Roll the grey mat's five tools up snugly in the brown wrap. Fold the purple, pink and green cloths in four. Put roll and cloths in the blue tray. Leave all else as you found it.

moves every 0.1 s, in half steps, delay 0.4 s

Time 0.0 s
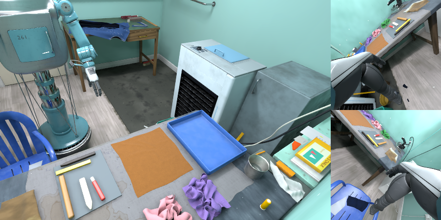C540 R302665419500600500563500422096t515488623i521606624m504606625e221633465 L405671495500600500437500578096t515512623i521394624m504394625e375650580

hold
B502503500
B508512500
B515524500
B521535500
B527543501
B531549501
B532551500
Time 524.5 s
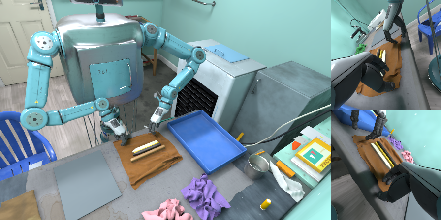C540 R457700421503600497577496436030t515525624i521568625m504571625e377643395 L503692439500600500547500588036t515479625i522428625m504428625e555613513

R504500497m500497500
Rt500503500i500497500m500497500
Rt500504499i500496499m500497500
Rt500505499m500497500
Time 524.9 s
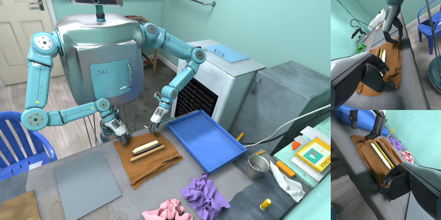C540 R458700420503600497577495436009t516539621i521560623m504566624e378642394 L503692439500600500547500588036t515479625i522428625m504428625e555613513

Rt500505499i500495499m500497500
hold
Rt500503499m500498500
Rt500500501i500498500
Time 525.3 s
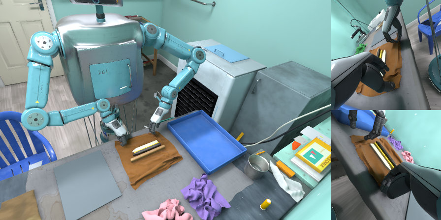C540 R459700420503600497577495436001t517543620i521556623m504561623e379642394 L503692439500600500547500588036t515479625i522428625m504428625e555613513

R501500498t500498501i500500501m500500501
R501496498t500496502i500501501m500502501
R500492500t500493502i500504501m500503501
R499492502t500486503i500511501m500508501
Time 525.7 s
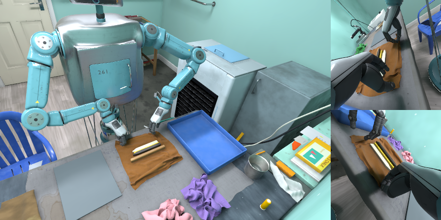C540 R459700420504600497577495436000t516545620i521554623m504558623e379642394 L503692439500600500547500588036t515479625i522428625m504428625e555613513

R498492503t500491502i500506501m500503501
R496492503t500490502i500508501m500506501
R495494502t500497500i500502500m500501500
R493496501t500493500i500507500m500506500
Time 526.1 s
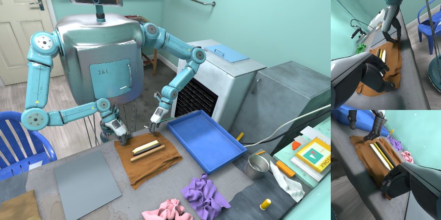C540 R459699419504600497577495436002t516540622i521556624m504559624e379642394 L503692439500600500547500588036t515479625i522428625m504428625e555613513

R491500500t500494500i500506500m500506500
R494500499
Rt500497500
hold
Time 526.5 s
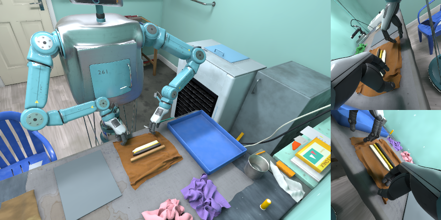C540 R458698420504600497577495436021t515529625i521565625m504565626e378642394 L503692439500600500547500588036t515479625i522428625m504428625e555613513

hold
R492502498
R486502497
R484502496499500497500
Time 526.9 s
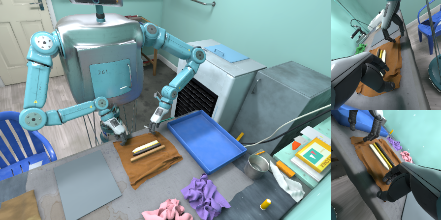C540 R457697420503600497577495436033t515523624i521571625m504571626e377642394 L503692439500600500547500588036t515479625i522428625m504428625e555613513

R486504497
R489508499
R494508499
R498508499
R500508500
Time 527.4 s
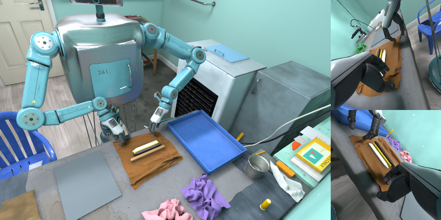C540 R455698419504600496577494436034t515523624i521571625m504571626e374641394 L503692439500600500547500588036t515479625i522428625m504428625e555613513

R500506500
hold
hold
R501502498t500503500i500498500m500499500
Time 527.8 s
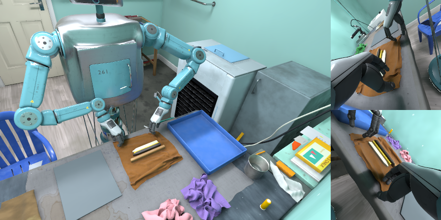C540 R453699419505600496577494436034t515523624i521571625m504571626e373641394 L503692439500600500547500588036t515479625i522428625m504428625e555613513

R504502497t500507499i500496499m500497499
R504502497498500499500t501508499i500495499
R505502496
R504502497t500505499i500497500m500498500
R505502496t500502500i500499500
R505500496t500503500i500498500m500498500
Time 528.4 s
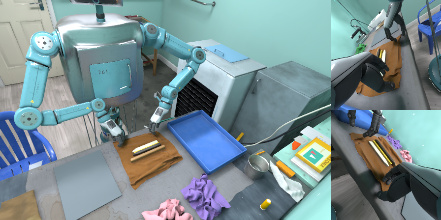C540 R453700419504600497577494436030t515524624i521569625m504570625e373641394 L503692439500600500547500588036t515479625i522428625m504428625e555613513

R505500496t500503500i500498500m500498500
Rt500504499i500497500m500497500
R504500497t500503499i500497500
Rt500503500m500497500
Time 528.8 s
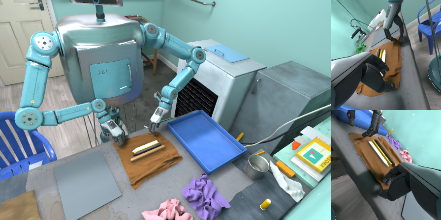C540 R454700418505600496577494436020t516531623i521565625m504568625e373641394 L503692439500600500547500588036t515479625i522428625m504428625e555613513

R501500498t500502500i500498500
Rt500502500i500498500m500498500
Rt500503500i500498500m500498500
Ri500498499
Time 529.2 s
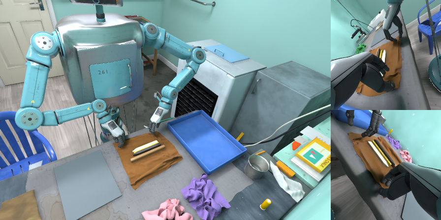C540 R455700417505600496577494436014t516534623i521562625m504565625e374641394 L503692439500600500547500588036t515479625i522428625m504428625e555613513

R503502499t500503499i500498499m500498499
R504502497i500498499m500498499
R505500496m500498500
R505500496i500499500
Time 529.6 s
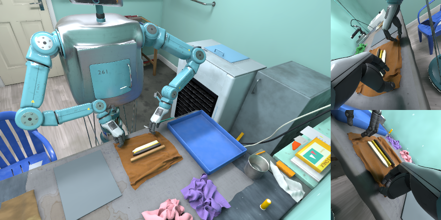C540 R455700417505600496577494436008t516537623i521560625m504562625e374641394 L503692439500600500547500588036t515479625i522428625m504428625e555613513

R505500496
R504500497
R504500497
Re506496494
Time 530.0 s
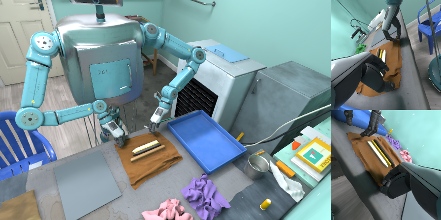C540 R456700417505600496577494436004t516540622i521558623m504560624e374641394 L503692439500600500547500588036t515479625i522428625m504428625e555613513

hold
Rt500501500
hold
hold
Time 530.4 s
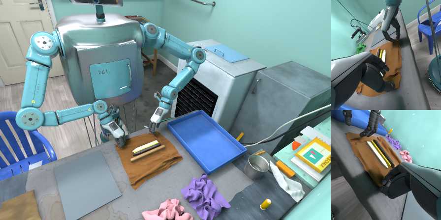C540 R457700416505600496577494436003t516540622i521557624m504559625e375641393 L503692439500600500547500588036t515479625i522428625m504428625e555613513

Rt500505499i500497499m500498499
Rt500508498i500494499m500497499
Rm500497499
R501502498t500507498i499495499m500496499
Rt501507497i499494498
Rt501508497m500496499
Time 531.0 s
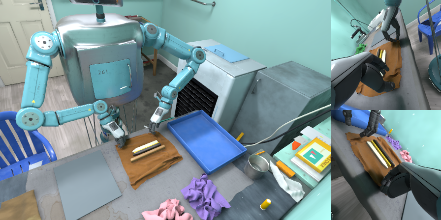C540 R457700416505600496577494436000t516542622i521556623m504559624e375641393 L503692439500600500547500588036t515479625i522428625m504428625e555613513

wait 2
Ri500493498
Rm501497499
Rt501508497
Rm500496499
hold
R500498500
R500496500t501509497
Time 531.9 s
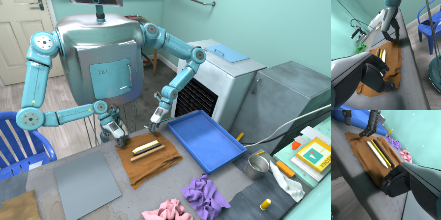C540 R457700416505600496577494436000t516543622i521555624m504556624e375641393 L503692439500600500547500588036t515479625i522428625m504428625e555613513

R500494500
R501490498i499493497
R501486498i499493497m500498499
R501484498502500501500
R502482497503502504500t502506498
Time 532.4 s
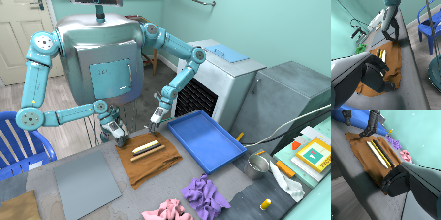C540 R457700416505600496577494436000t516546621i521554624m504553624e375641393 L503692439500600500547500588036t515479625i522428625m504428625e555613513

R505478496504504505500
R506476494504504505500t500493503i501501501m500501502
R505480491504504505500t500496503i501498501m500499502
R503488495504504505500m500498502
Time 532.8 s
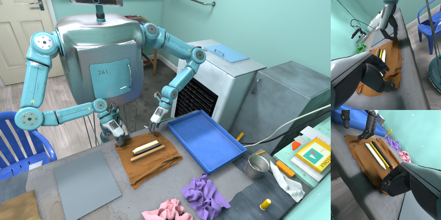C540 R457697415505600496577494436000t515546621i520554624m504553623e375640392 L503692439500600500547500588036t515479625i522428625m504428625e555613513

Rt501502501i500495500m500495500
Rt501504499i499496499m501498499
Rt502511496i499492497m501496498
Rt501506498i499496498m500498499
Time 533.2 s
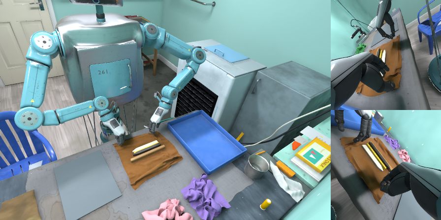C540 R458692414501600500575499433000t514542624i521554625m504553625e377639390 L503692439500600500547500588036t515479625i522428625m504428625e555613513

Rt501504499i500497499m500499500
R500500500500498500500t501503499i500498499m500500499 Lt501497500i499503500m500503500
R502500501500490500500t501496500i500504500m500506500 L499500497500502500500t501493499m500502500
R503500499500482500500t501486500i500514501m500515501 L497500494t500498500i500501500m500501500
R505500498500474500500t500482500i500517500m500517500 L496500491500504500500t500495499i500503500m500502500
R507500499500468500500t500486500i500512500m500513500 L496500491500506500500t500501500i500501500m500501500
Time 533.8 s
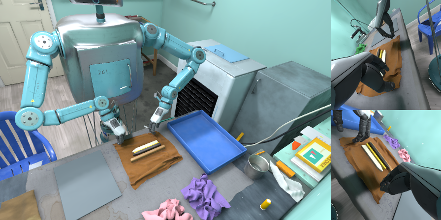C540 R458692414500600500574500433000t515543624i521552626m504550625e378639390 L503692439500600500547500588036t515479625i522428625m504428625e555613513

R508500498498466499500 L494500490500508500500
R506500497499466497500 L494502490500510500500i500499500
R506500497501466498500e496468475 L496502491500510500500
R506502497500466500500 L496502491499510502500
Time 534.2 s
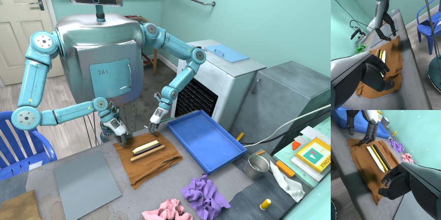C540 R459692414500600500583500445022t515529624i521566626m504565625e377636388 L503692438500600500549500587028t515474624i521431625m504431625e555613511

R509502496500464500500 L496502491499512502500
R507502495500464500500 L496502491500514500500
R507500495500466500500 L498502492500514500500
R507502495500466500500 L498502492500514500500
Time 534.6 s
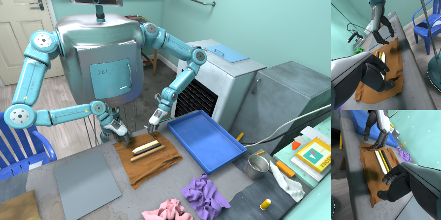C540 R460692414501600500593499464029t515525624i521569626m504569625e375631384 L502692436500600500554500584029t515475624i521431625m504431625e556613508

R507502495501464498500 L498504492500514500500
R508502493501464498500 L498504492500514500500
R508502493500466500500 L498502492499514502500
R510504494500466500500e537452475 L498504492499516502500
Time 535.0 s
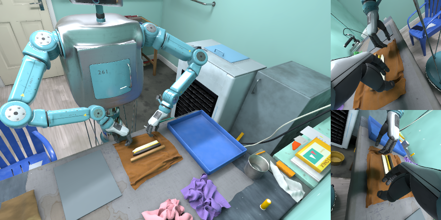C540 R462693413501600499600499493030t515525624i521569626m504570625e376625379 L501692434499600499563501578030t515476624i521431625m504431625e556611503

R508504493502464501500e545446477 L498506492500516500500
R509506492502466501500e550446480 L499508493500516500500
R508508493501468498500e556448486 L499510493500518500500e499488469
R507514492500472500500e558452491 L500514496500516500500e498492471
